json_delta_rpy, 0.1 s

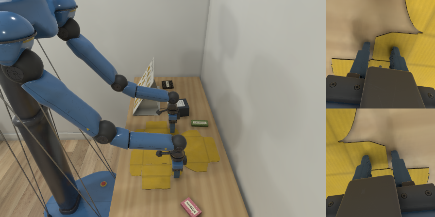R 598 -178 14, 0 8 -100, -1 -100 -8, 40. L 602 159 14, 0 -8 -100, -1 -100 8, 39. Base. Camera 503 -864 903, 3 81 -58, 100 -4 0

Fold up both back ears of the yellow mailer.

{"right": {"position": {"x": 0.9, "y": 5.4, "z": 1.9}, "grip": 0.43}, "left": {"position": {"x": 0.7, "y": -5.5, "z": 1.9}}}
